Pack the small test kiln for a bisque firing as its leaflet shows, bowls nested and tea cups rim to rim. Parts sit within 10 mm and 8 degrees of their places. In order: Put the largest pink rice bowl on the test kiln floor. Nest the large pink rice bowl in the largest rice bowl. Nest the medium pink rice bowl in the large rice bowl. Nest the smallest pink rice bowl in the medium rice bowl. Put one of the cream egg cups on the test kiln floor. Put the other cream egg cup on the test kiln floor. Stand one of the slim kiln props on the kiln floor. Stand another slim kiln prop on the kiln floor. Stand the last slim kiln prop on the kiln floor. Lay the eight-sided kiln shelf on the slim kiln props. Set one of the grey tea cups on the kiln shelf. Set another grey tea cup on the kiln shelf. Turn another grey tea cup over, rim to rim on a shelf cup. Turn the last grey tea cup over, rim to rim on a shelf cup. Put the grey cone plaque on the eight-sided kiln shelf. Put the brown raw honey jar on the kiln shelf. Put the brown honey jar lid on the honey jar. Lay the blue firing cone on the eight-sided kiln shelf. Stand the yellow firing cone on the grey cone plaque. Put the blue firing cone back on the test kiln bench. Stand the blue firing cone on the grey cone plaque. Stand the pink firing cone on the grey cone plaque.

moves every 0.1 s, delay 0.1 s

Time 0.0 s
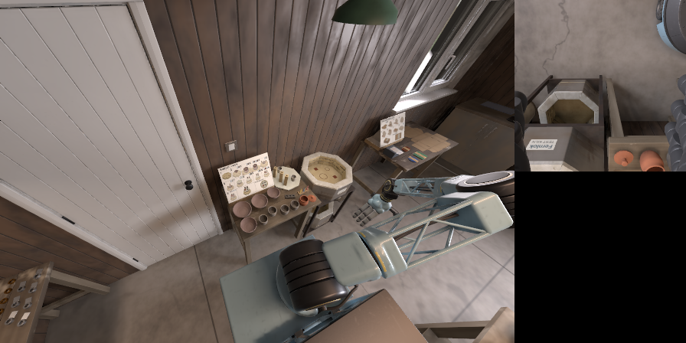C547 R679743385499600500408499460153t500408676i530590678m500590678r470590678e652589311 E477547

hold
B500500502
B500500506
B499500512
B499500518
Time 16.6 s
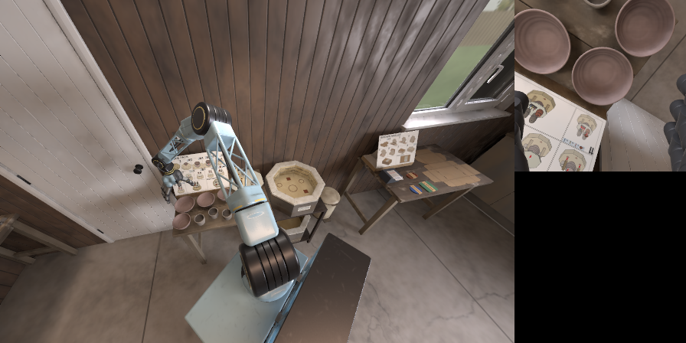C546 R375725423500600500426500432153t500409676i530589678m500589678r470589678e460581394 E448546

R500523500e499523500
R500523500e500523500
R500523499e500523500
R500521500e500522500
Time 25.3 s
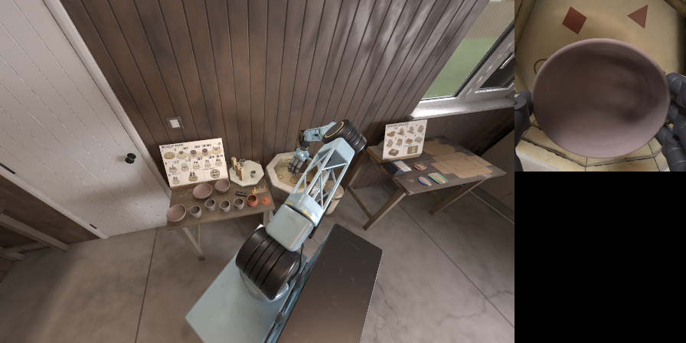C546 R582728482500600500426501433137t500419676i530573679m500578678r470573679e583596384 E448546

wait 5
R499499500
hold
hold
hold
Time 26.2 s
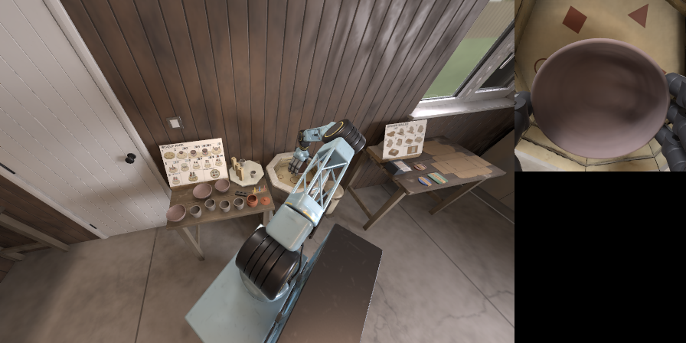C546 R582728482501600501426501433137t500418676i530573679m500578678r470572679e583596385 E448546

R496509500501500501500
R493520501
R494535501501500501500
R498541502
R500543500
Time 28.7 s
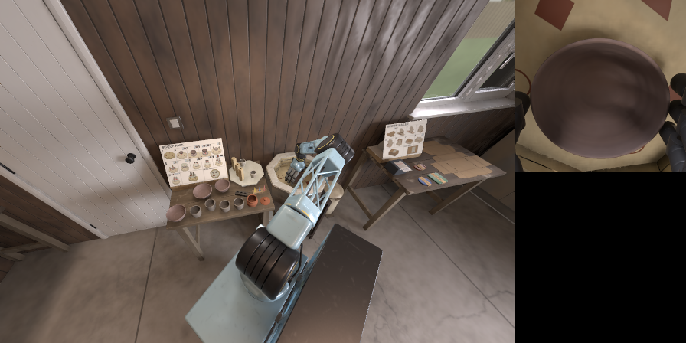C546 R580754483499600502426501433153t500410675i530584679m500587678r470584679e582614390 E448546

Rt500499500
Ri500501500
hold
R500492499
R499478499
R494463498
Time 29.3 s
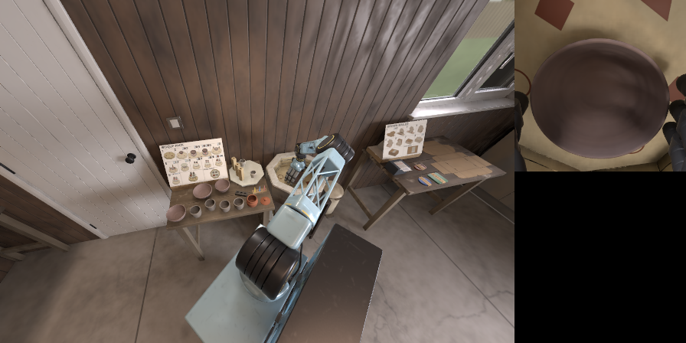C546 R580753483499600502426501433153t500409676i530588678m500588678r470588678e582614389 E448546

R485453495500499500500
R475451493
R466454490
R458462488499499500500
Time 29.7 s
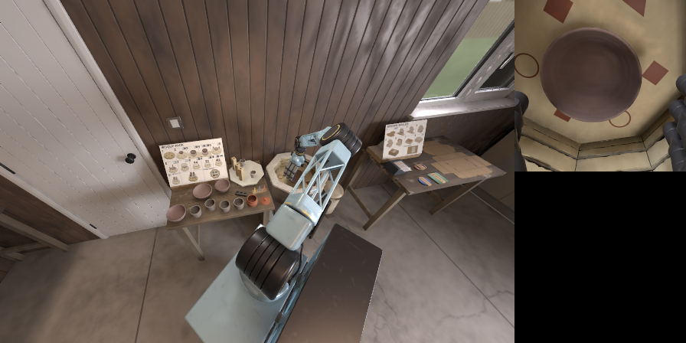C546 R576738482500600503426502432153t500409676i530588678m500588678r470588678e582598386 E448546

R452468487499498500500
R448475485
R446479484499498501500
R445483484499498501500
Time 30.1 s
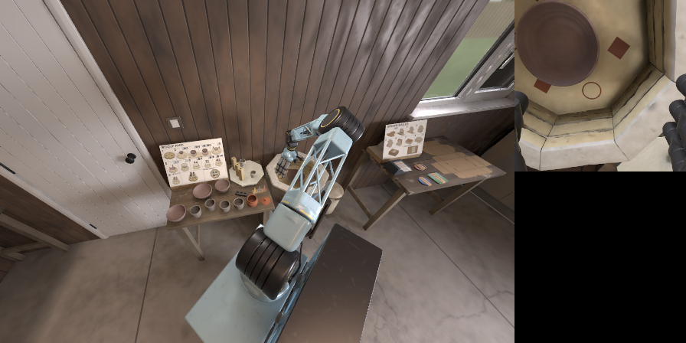C546 R559723477500600503428502431153t500409676i530588678m500588678r470588678e575582385 E448546

R445487485
R444490484499498500500
R444491484
R443492484499498501500
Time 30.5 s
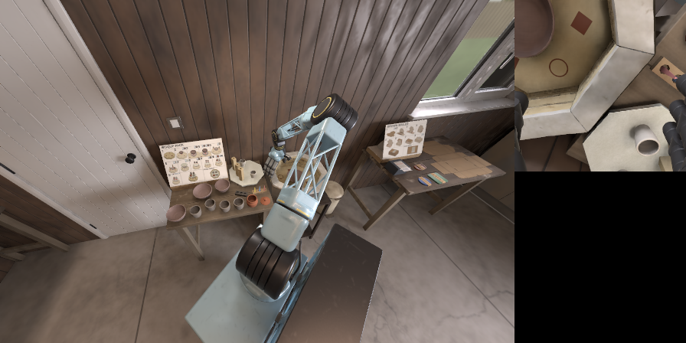C546 R534717469500600502429501429153t500409676i530588678m500588678r470588678e565572386 E448546

R443494484499498501500
R444495484
R444495483500498500500
R443495483500498500500
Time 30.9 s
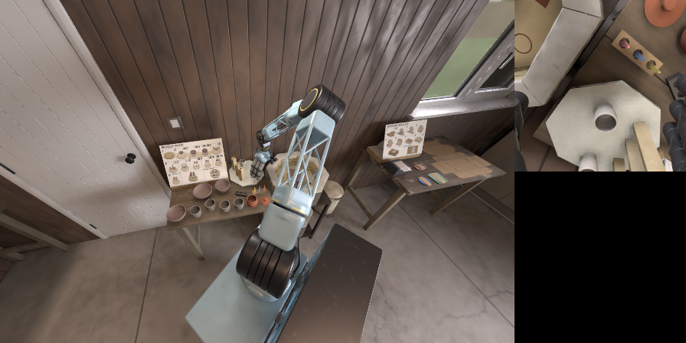C546 R511714463500600501431501428153t500409676i530588678m500588678r470588678e554566388 E448546

R443495483500498500500
R443495484499498500500
R444495483
R444494484499498501500
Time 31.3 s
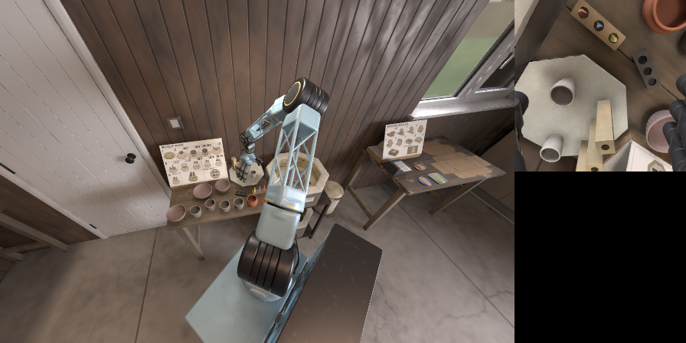C546 R491712457500600502432501426153t500409676i530588678m500588678r470588678e540562391 E448546

R444495484500498501500
R444496484500498500500
R443497483500498500500
R443498483
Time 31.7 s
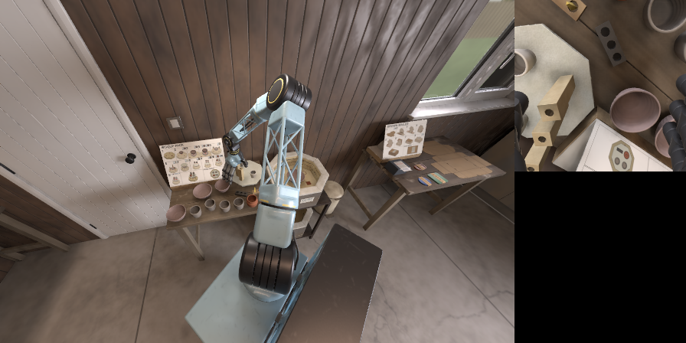C546 R465710450500600501435501424153t500409676i530588678m500588678r470588678e526560392 E448546

R444499483500498500500e467505506
R444501483e467507506
R444504484499498500500e464509506
R443508484e461511505
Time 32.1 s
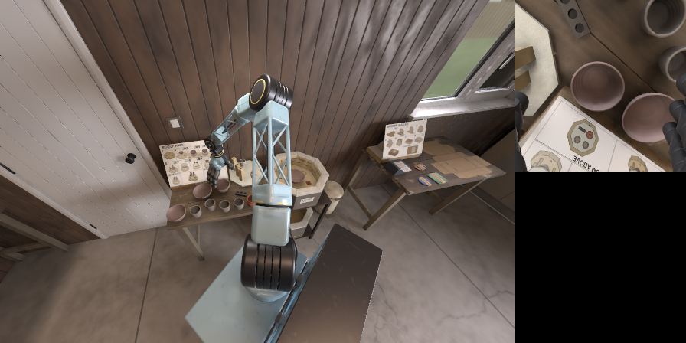C546 R442710443501600501436501423153t500409676i530588678m500588678r470588678e511561394 E448546

R444513484500498501500
R449521485
R456529487500498500500
R468533490
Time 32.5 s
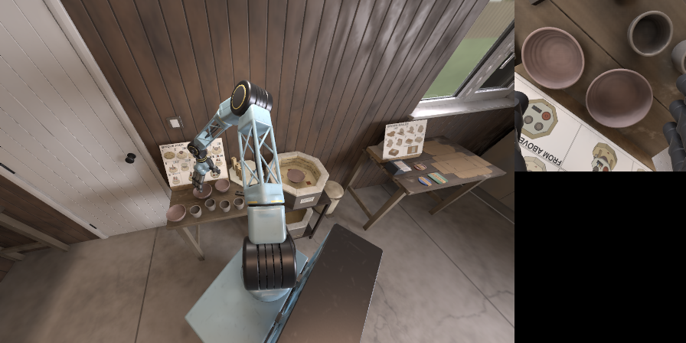C546 R420715436500600500438501421153t500409676i530588678m500588678r470588678e495567397 E448546

R482531495
R494521498
R499510499
hold
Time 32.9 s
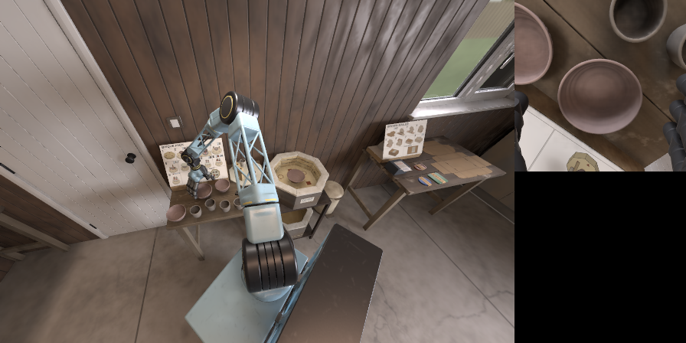C546 R411727434501600500439501421153t500409676i530588678m500588678r470588678e485576400 E448546

hold
hold
R501500501
hold
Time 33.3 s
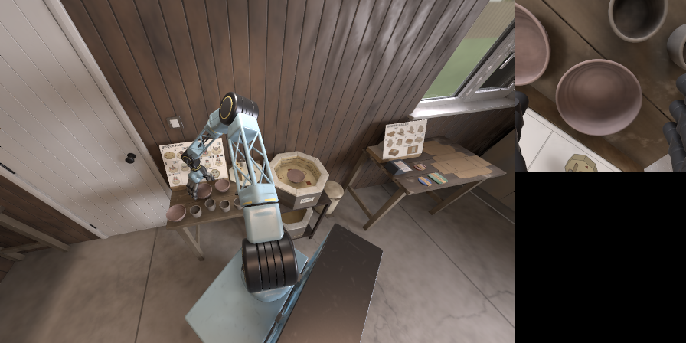C546 R411727433501600500439501421153t500409676i530588678m500588678r470588678e485576400 E448546

R501500501
R501500501
hold
hold
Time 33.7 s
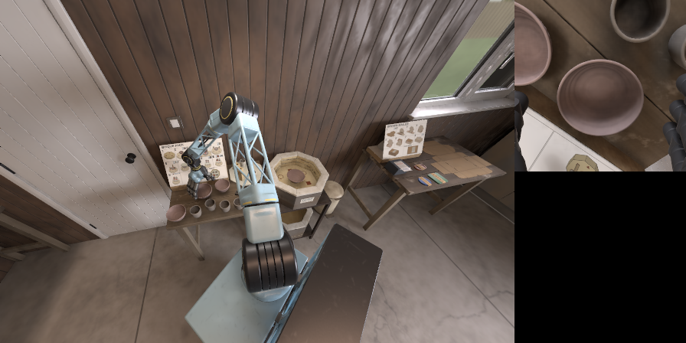C546 R411727434500600500439501421153t500409676i530588678m500588678r470588678e485576400 E448546

hold
R495509503t500504500i500496500m500496500r500497500
R491519507t500506500i500495500m500495500r500495500
R488529510t500503501i500499500m500498501r500499500
R489530511t500510503i500496501m500495502r500495501
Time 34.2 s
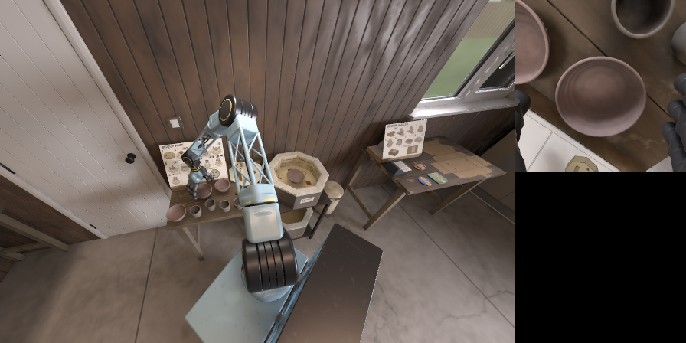C546 R409731435500600500439500421149t500413676i530585678m500585678r470585678e483580401 E448546

R493526506t500501500i500499500m500499500r500499500
R497519502t500505502i500496501m500496501r500496501
R500510500t500509502i500494501m500494501r500495501
Rt500498498i500501499m500501499r500501499
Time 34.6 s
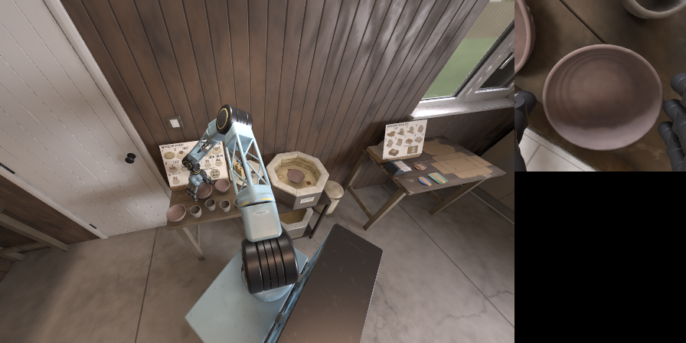C546 R406742438501600500439500421141t500417677i530582679m500582679r470582679e479590404 E448546

Rt500496498i500502499
hold
hold
Rm500501500
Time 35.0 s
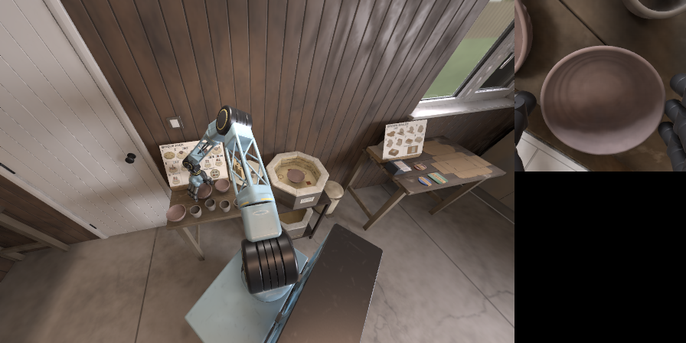C546 R406742438500600500439501421144t500416676i530582678m500582678r470583678e479590404 E448546

R500500499
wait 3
Rt500504500i500497500m500496500r500496500
Rt500507500i500493500m500493500r500492500
Rt500510500i500490500m500490500r500490500
Rt500510500i500490500m500490500r500489500
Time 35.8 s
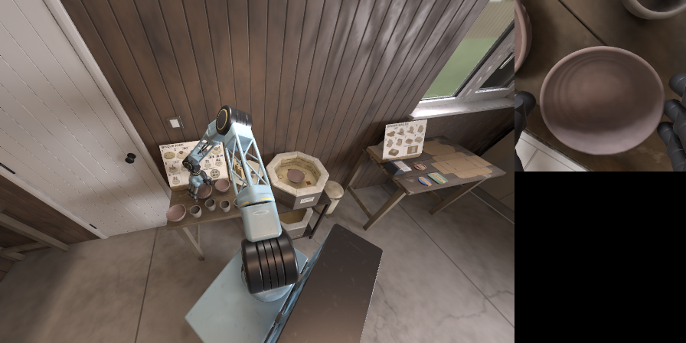C546 R406743438500600500439501421138t500418676i530579678m500579678r470579678e479590404 E448546

Rt500508500i500490500m500489500r500489500
Rt500504500i500496500m500502500r500494500
Rt500493500i500496500r500495500
Rt500497500i500501500m500498500r500499500
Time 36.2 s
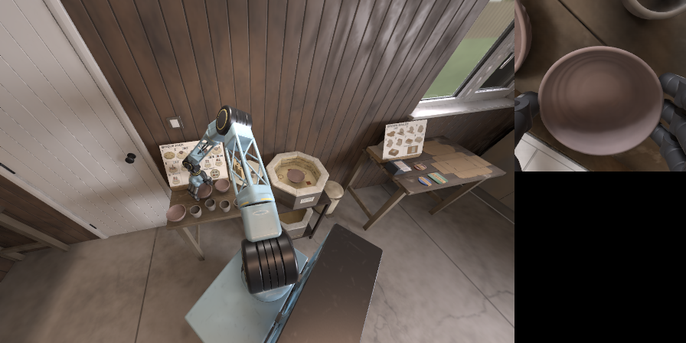C546 R406743438500600500439501421124t500425676i530568678m500572678r470567678e479590404 E448546

Rt500502500i500499500m500494500r500497500
Rt500508501i500497500m500493501r500496501
Rt500508501m500495501
Rt500508501i500495500m500493501r500494501
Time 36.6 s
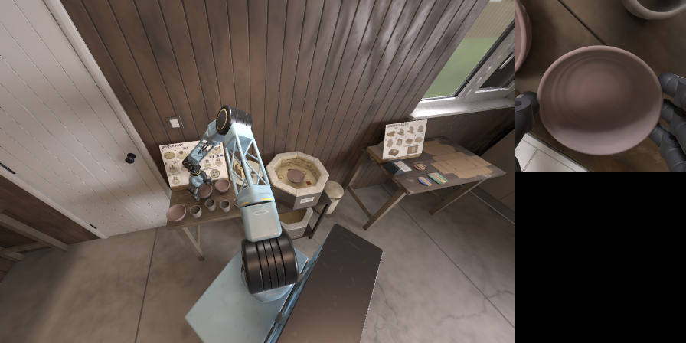C546 R406743438501600500439501421124t500424676i530566678m500571678r470566678e479590404 E448546

Rt500508501m500492501
Rr500494500
R500495500
R500486500
R500473500
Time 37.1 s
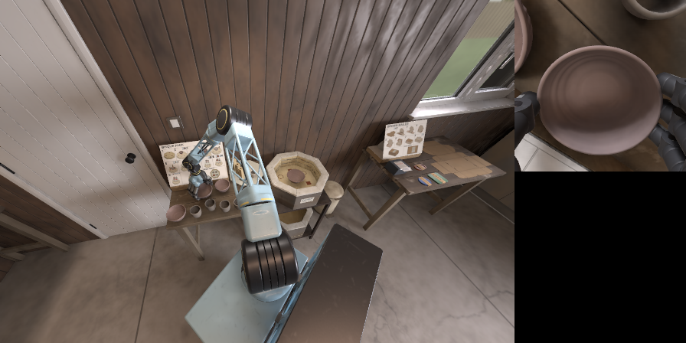C546 R406742438501600500439501421123t500424676i530564678m500571678r470564678e479590404 E448546

R502459500
R505448501
R510443502
R515443503
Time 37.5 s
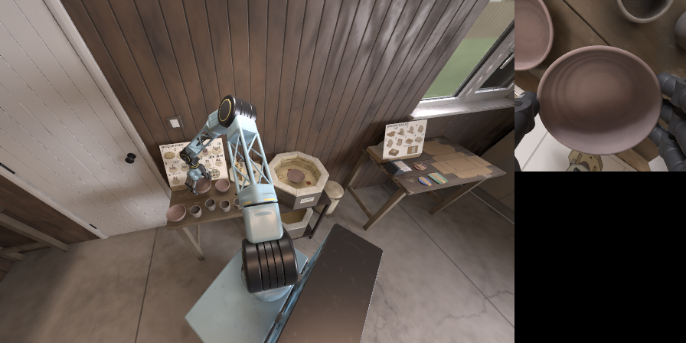C546 R407724438500600501439501421123t500424676i530564678m500570678r470564678e483579401 E448546

R522445505499501500500
R528450507
R535455509
R543463511500501499500
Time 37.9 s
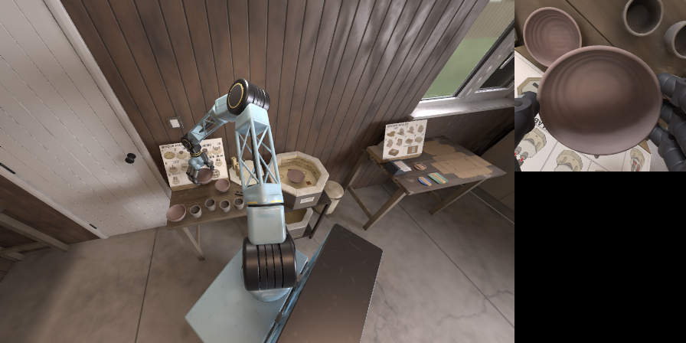C546 R417703440500600500439500421123t500424676i530564678m500570678r470564678e494564395 E448546

R550471513500502500500
R555480514500502500500
R557488515499502500500
R556495515499502499500e538495495
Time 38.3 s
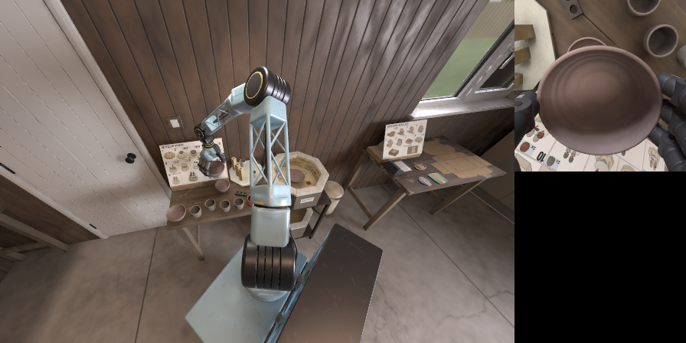C546 R437692446500600501437500422123t500424676i530564678m500570678r470564678e510555390 E448546

R556501515
R557506515500502499500
R557509515
R556510514500502500500
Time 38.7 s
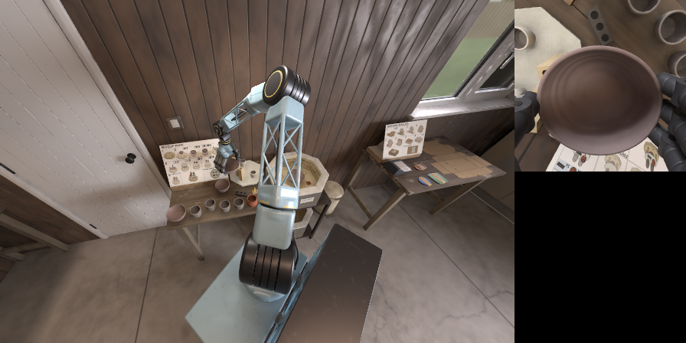C546 R460693452500600500435500424123t500424676i530564678m500570678r470564678e525554388 E448546

R556511514500502500500
R557512515
R556512515500502499500
R556513514
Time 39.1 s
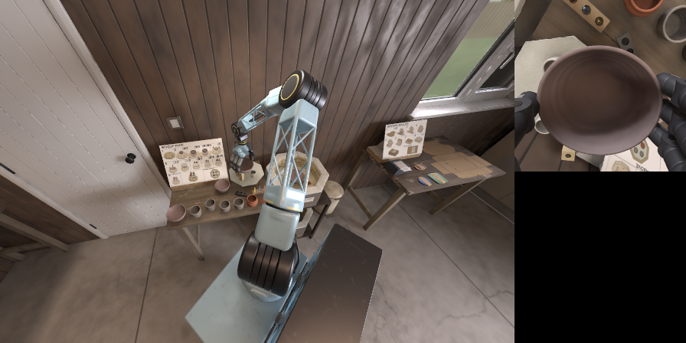C546 R483698458500600500433500425123t500424676i530564678m500570678r470564678e538556387 E448546

R556513514501502500500
R556512514501502500500
R556511514
R556512514500501499500
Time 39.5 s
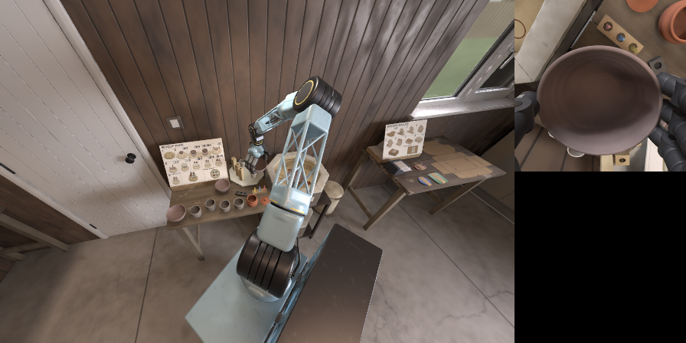C546 R506704464500600500431500427123t500424676i530564678m500570678r470564678e549560386 E448546

R556512515500502500500
R556512514500502500500
R556513514
R555513514501502499500
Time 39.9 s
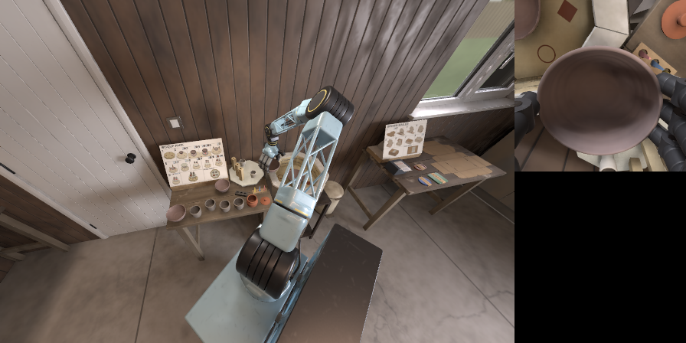C546 R529709469500600500430500429123t500424676i530564678m500570678r470564678e561567385 E448546

R555514514
R555515514500502499500
R555516514500502500500
R554518514
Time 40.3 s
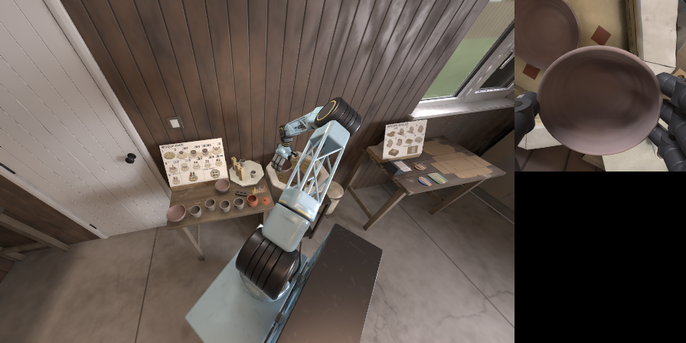C546 R551715475500600500428500430123t500424676i530564678m500570678r470564678e571576385 E448546

R553520513501501500500
R550524512501502499500
R545527511
R535527509
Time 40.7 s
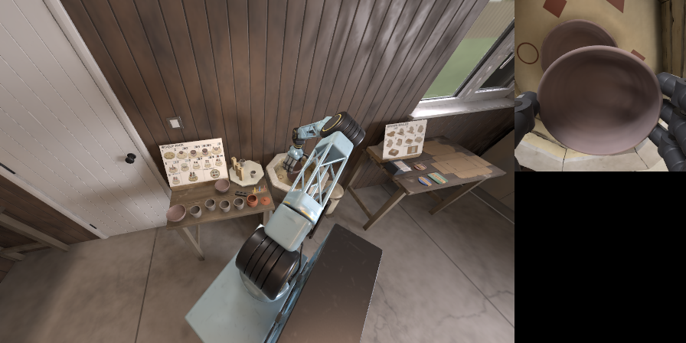C546 R573724481500600500427500432123t500424676i530564678m500570678r470564678e579589385 E448546

R521523506
R509516503
hold
R500501500
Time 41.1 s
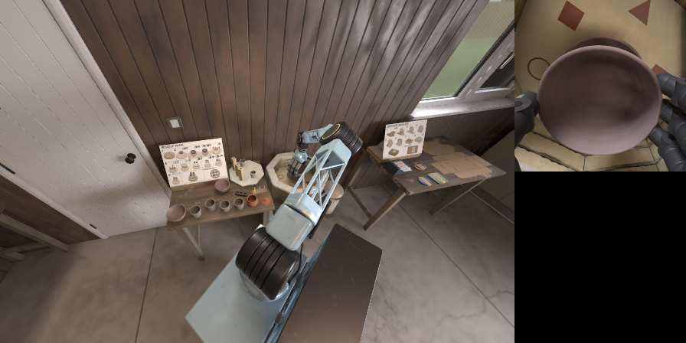C546 R581733483500600500427500432123t500424676i530564678m500570678r470564678e582599386 E448546

hold
hold
hold
R499509500
R498520501
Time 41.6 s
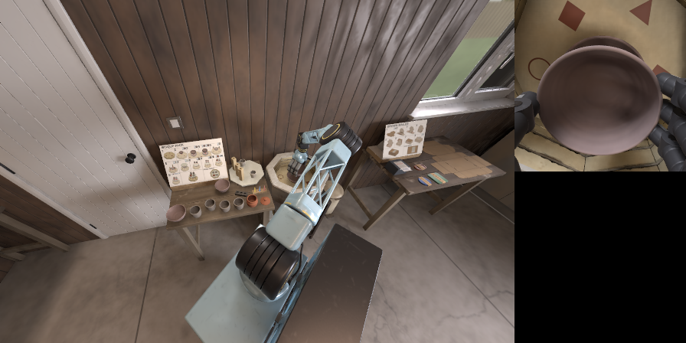C546 R581733483500600500426501432123t500424676i530564678m500570678r470564678e582599387 E448546

R498530501
R499530501
R500525499
R500517499
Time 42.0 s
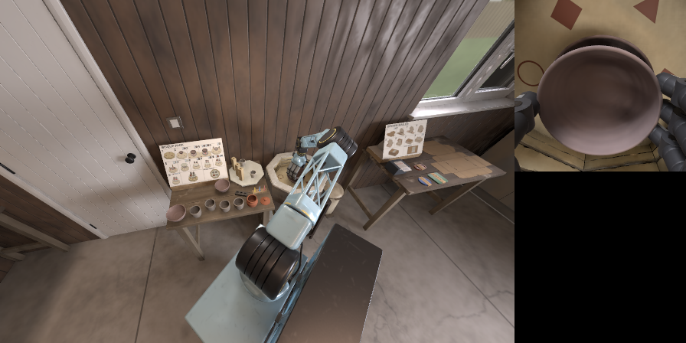C546 R580744483500600500427500432123t500424676i530564678m500570678r470564678e581607389 E448546

R500509499
hold
hold
hold
